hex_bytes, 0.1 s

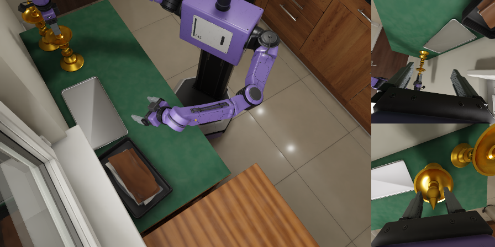R -525 1067 940, 1 100 -1, -45 1 89, 52. L -105 1076 542, -67 58 47, -57 1 -82, 93. Base. Camera 1335, 6 91 41, 100 -7 0

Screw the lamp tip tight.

7F98068048017FF7F888F80080080080080080001E800800800
